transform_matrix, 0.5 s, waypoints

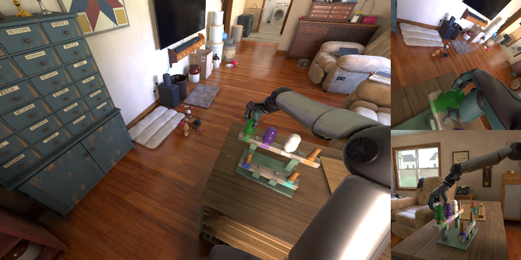R 659 173 235, -1 -1 -100, 83 56 -2, 40, tips 15 19 124, 24 72 125, 6 74 125, -10 41 62, -21 40 56. Base. Camera 17 188 735, 66 30 -69, 41 -91 0
matrix: -0.564 0.826 -0.011 0.659 0.826 0.564 -0.014 0.173 -0.006 -0.017 -1.000 0.235; gripper: 0.040; thumb: 0.015 0.019 0.124; index: 0.024 0.072 0.125; middle: 0.006 0.074 0.125; ring: -0.010 0.041 0.062; little: -0.021 0.040 0.056
base: 0.000 0.000 0.000

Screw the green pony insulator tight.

matrix: 0.457 0.890 -0.002 0.660 0.890 -0.457 -0.007 0.172 -0.007 0.002 -1.000 0.235; gripper: 0.025; thumb: 0.017 0.041 0.120; index: 0.023 0.062 0.123; middle: 0.006 0.061 0.122; ring: -0.010 0.041 0.058; little: -0.021 0.041 0.052
